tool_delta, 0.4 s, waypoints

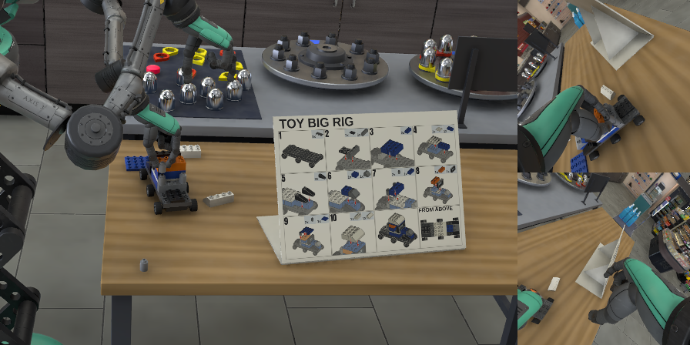R -45 625 1615, 1 100 0, 96 -1 30, 49, tips 15 3 124, 15 90 125, 6 43 74, -10 40 66, -21 39 60. L -140 863 1692, 0 100 1, -98 0 -18, 3, tips 15 -35 125, 16 -60 125, 6 -44 64, -10 -43 56, -22 -41 52. Base. Camera 969, 4 46 89, 100 -8 0

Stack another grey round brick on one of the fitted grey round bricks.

R500500500500500500501t500500500i500500500m500500500r500500499l500500500 L500500506500500499498t500491497i501509497m500500501r500501500l500500500 B500500500
